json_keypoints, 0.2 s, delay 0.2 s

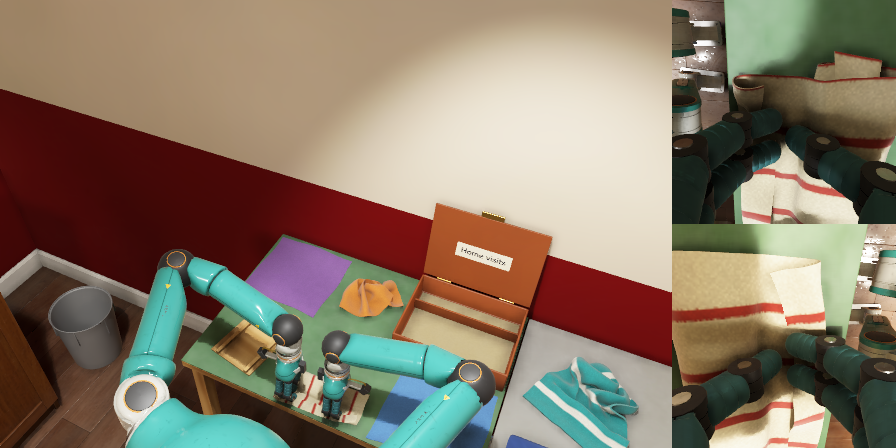R 390 -66 17, -3 0 -100, -99 -10 3, 2, tips 0 -10 145, 12 9 146, -12 9 146. L 386 55 17, -2 -1 -100, 100 0 -2, 2, tips 0 10 145, 12 -9 146, -12 -9 146. Base. Camera -341 -406 1336, 68 32 -66, 43 -90 0
{"right": {"points": [393.5, -66.4, 137.2, 400.8, -64.8, 16.9, 378.8, -67.1, 17.6], "thumb": [0.0, -10.1, 145.1], "index": [11.5, 9.3, 146.2], "middle": [-11.5, 9.1, 146.5]}, "left": {"points": [388.6, 55.6, 136.7, 397.3, 54.8, 16.5, 375.5, 54.8, 16.9], "thumb": [0.0, 9.7, 145.0], "index": [11.5, -9.4, 146.3], "middle": [-11.5, -9.0, 146.2]}, "base": [0.0, 0.0, 0.000]}

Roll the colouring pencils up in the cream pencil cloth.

{"right": {"points": [393.8, -66.5, 136.5, 404.9, -64.5, 16.1, 375.1, -67.6, 17.1], "thumb": [0.0, -18.1, 145.6], "index": [11.5, 15.8, 146.2], "middle": [-11.5, 15.6, 146.5]}, "left": {"points": [388.6, 55.8, 132.4, 401.5, 55.4, 12.0, 370.3, 55.3, 12.8], "thumb": [0.0, 18.8, 146.5], "index": [11.5, -15.9, 146.8], "middle": [-11.5, -17.0, 146.7]}}
